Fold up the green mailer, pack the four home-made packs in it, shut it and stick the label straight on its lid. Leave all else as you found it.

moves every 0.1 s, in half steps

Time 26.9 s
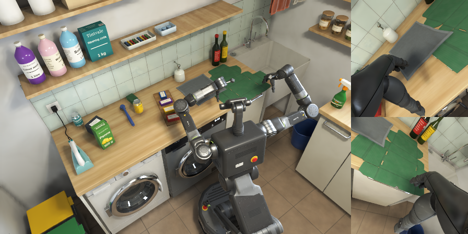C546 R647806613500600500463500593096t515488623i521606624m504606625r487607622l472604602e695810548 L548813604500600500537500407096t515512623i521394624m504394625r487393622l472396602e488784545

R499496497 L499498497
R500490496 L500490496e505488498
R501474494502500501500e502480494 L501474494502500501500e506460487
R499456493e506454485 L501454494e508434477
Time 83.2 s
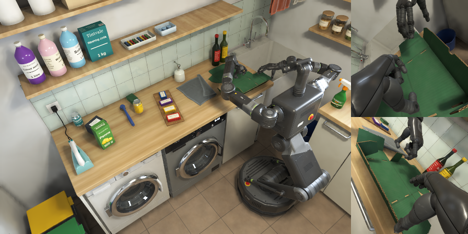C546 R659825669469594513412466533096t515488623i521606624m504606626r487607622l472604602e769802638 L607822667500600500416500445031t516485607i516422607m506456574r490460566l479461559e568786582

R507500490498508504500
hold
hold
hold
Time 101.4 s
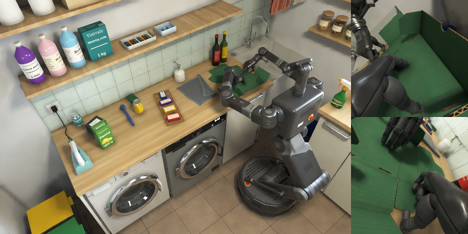C546 R635850714488599503406490468031t515515607i516578608m506544574r490540566l479540559e703810660 L607846667501600502416503446096t516509623i521394624m504394626r487393621l472396602e567800580

R493492495
R492484494t501502499
R490474493
R488466493 Lm499498500
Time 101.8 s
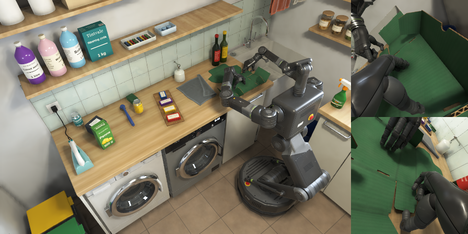C546 R634847714488599503406490468032t515514608i516578608m506544574r490540566l479540559e703809660 L607846667502600502416503445096t516509623i521394624m504394626r487393621l472396602e567800580

R483460488
R480456485t502503498 Lt500499500
R476458481
R470460478t502503498e495484502
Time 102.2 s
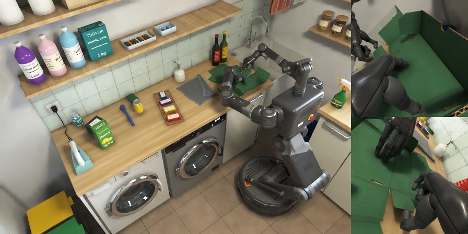C546 R632840713488599503406490468031t515515607i516578608m506544574r490540566l479540559e703807661 L607846667501600502416502445096t516509623i521394624m504394625r487393621l472396602e567800580

R465468476t503503499
R461474474t503502499
R460484472 Lt500498500
R460492472t502500500
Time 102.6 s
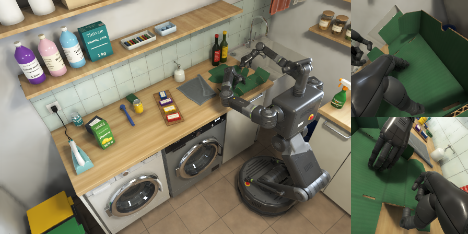C546 R624834708488599503406490468027t516519606i516578608m506544574r490540566l479540559e701804661 L607846667501600502416502445096t516508623i521394624m504393625r487393621l472396602e567800580

R458498471t501498500
R458504471
R462512473t501497501
R464518473t501497501
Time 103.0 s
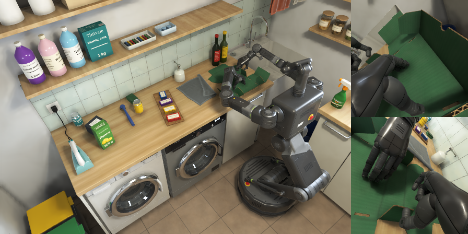C546 R616835702488599503406490468029t517517607i516578608m506544574r490540566l479540559e697805660 L607846667501600502416502445096t516508623i521394624m504393625r487393621l472396602e567800580

R465524474t500497501
R466522477 Lm499500501
R472528479
R475534483
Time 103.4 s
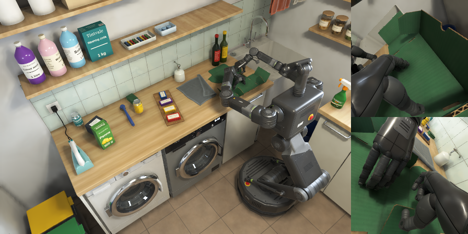C546 R610840698488599503406490468031t517515607i516578608m506544574r490540566l479540559e694808659 L607846667501600502416502445096t516509623i521394624m504393625r487393621l472396602e567800580

R480538485t499500500
R485538489
R492526494
Lt499498501
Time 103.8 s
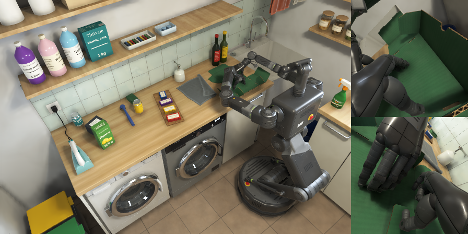C546 R607846696488599503406490468031t516515607i516578608m506544574r490540566l479540559e693812657 L607846667501600502416502445096t516509623i521394624m504393625r487393621l472396602e567800580

hold
Lm499500501
hold
Rt499501500
hold
R503500499
hold
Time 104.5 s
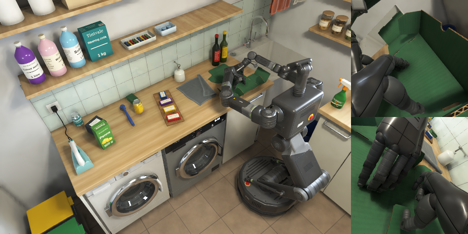C546 R607846696488599503406490468030t515516607i516578608m506544574r490540566l479540559e693812657 L607846667501600502416502445096t516508623i521394624m504393625r487393621l472396602e567800580

hold
hold
Rt501500500 Lm500501501
hold
Rt501500499
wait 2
Rt500499500
hold
R506488502
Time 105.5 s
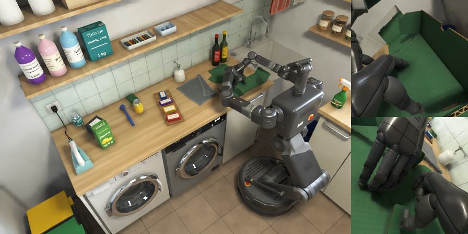C546 R607846696488599503406490468030t516516607i516578608m506544574r490540566l479540559e693812657 L607846667501600502416502445096t516509623i521394624m504393625r487393621l472396602e567800580

R519466511t500499500e513478510
R531444520
R540436524 Lt498498500
R544440524499498502500
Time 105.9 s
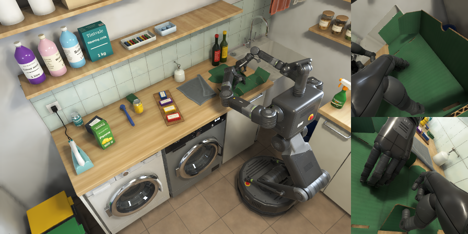C546 R613838700488599503406490468031t516515607i516578608m506544574r490540566l479540559e696807659 L607846667501600502416502445096t516509623i521394624m504394625r487393621l472396602e567800580

R555444524498496504500
R568446525495492507500
R582450522494488508500
R592454520493484512500
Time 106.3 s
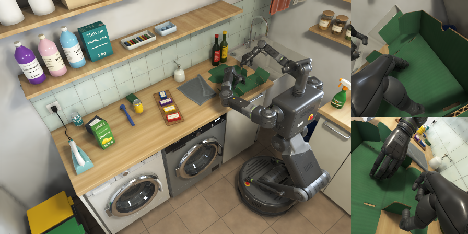C546 R625827704484599500408485464031t516515607i516578608m506544574r490540566l479540559e703803661 L607846667501600502416502445096t516509623i521394624m504393625r487393621l472396602e567800580

R599458519492482514500
R600462515492480514500
R603472508492482514500
R603486499493486512500
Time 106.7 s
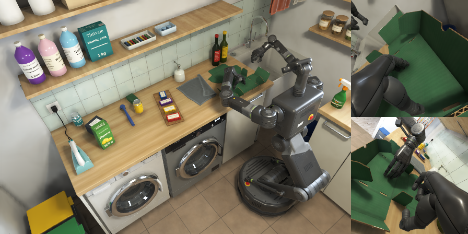C546 R648819707473596492416472453031t516515607i516578608m506544574r490540566l479540559e712801662 L607846667501600502416502445096t516509623i521394624m504394625r487393621l472396602e567800580

R606498492493488510500e572512494
R607504485493490510500e576516491
R608506482492490509500e574516486
R591506485492490508500e555512484
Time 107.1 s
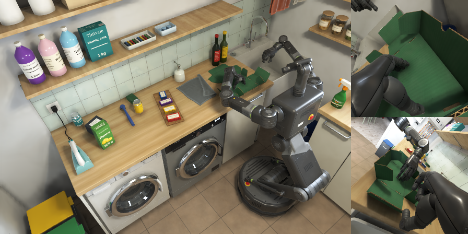C546 R669820704467593485422464449031t516515607i516578608m506544574r490540566l479540559e727805660 L607846667501600502416502445096t516509623i521394624m504394625r487393621l472396602e567800580

R552504490496494505500
hold
hold
R498498499
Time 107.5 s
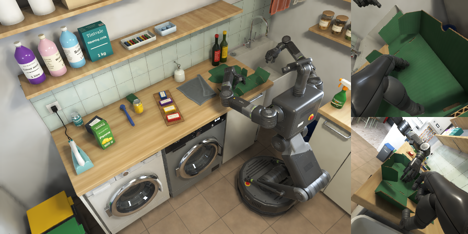C546 R673820703465592484424462448031t516515607i516578608m506544574r490540566l479540559e731806659 L607846667501600502416502445096t516509623i521394624m504394625r487393621l472396602e567800580

hold
hold
hold
hold
hold
hold
hold
Lm500500501
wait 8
Lm500500502
hold
hold
hold
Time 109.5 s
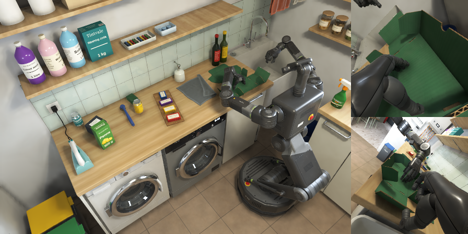C546 R673820704466592483424462448031t516515607i516578608m506544574r490540566l479540559e731805659 L607846667502600502416503445096t515509623i521394624m504394626r487393621l472396602e567800580

hold
hold
Lm499500500
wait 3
Rt500498504i499503506
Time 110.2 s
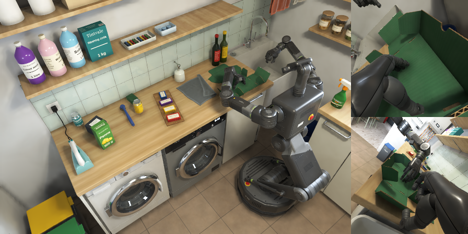C546 R674820704466592483424462448031t516515607i516578608m506544574r490540566l479540559e731805659 L607846667501600502416502445096t515509623i521394624m504394625r487393621l472396602e567800580

Rt502491512i498512514
Rt499482516i499521515 Lm500499501
Rt499478511i501519509
Rt501482504i502510503
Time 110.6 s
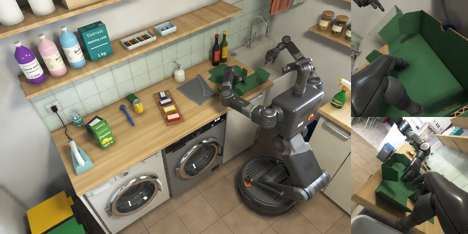C546 R673820704466592484424462448060t516497624i514601624m506544574r490540566l479540559e731805659 L607846667501600502416502445096t515509623i521394624m504394625r487393621l472396602e567800580

Rt500492500i501505500
Rt499497499
hold
hold
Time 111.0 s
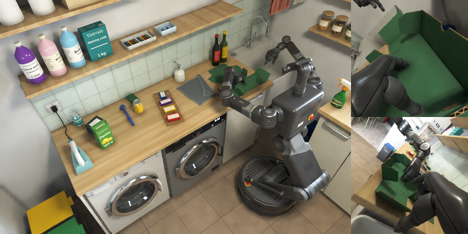C546 R673820704466592483424462448071t516489623i515605624m506544574r490540566l479540559e731805659 L607846667501600502416502445096t515509623i521394624m504394625r487393621l472396602e567800580

Rt500501501i500498501
R497502497t500511502i500489502 Lt500498500
R495508496t500516501i500484501
R493510495t500512500i500487500
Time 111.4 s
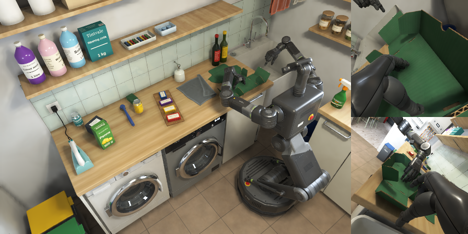C546 R673821703466592483424462448053t515499625i515591626m506544574r490540566l479540559e731806659 L607846667501600502416502445096t515508622i521394624m504393625r487393621l472396602e567800580

R493510495t500507500i500490500
R493510495i500489500 Lm499500501
R493510495t500502498i500487500
R493510495t500508500i500488500
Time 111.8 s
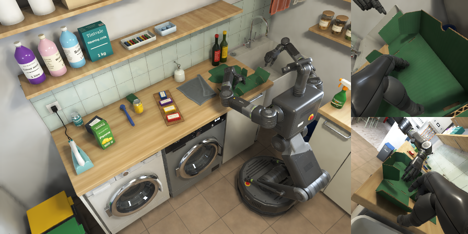C546 R672824702466592484424462448040t515505624i515577625m506544574r490540566l479540559e732808658 L607846667501600502416502445096t515509622i521394624m504393625r487393621l472396602e567800580

R492510494t500511500i500495500
R493510495t500511500i500497500
R493510495t500510500
Rt500501499i500494499
